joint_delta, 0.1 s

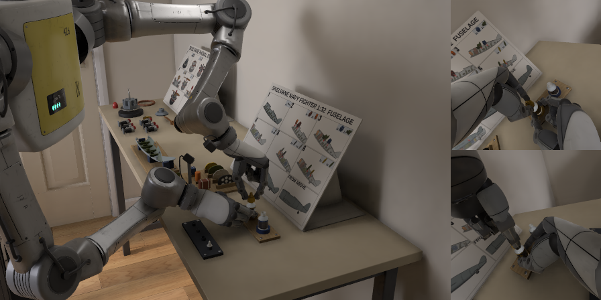R joints 10 4 -66 91 -54 -69 150, 512 109 28, 63 60 -50, 69 -73 0, 9, tips 15 32 134, 17 66 135, 7 49 67, -11 47 60. L joints 84 44 -122 130 24 -78 138, 519 116 74, 1 0 -100, -98 -18 -1, 5, tips 16 -35 134, 17 -63 136, 7 -49 68, -11 -47 60. Torso joints 788. Base. Camera 561 -902 597, -10 92 -37, 100 10 -2

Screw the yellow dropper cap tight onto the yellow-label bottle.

R501499501497502500499491t503522493i504479492m500499501r500500500 L530556428473337719344495t503490497i501509497m500500500 T499 B500500500
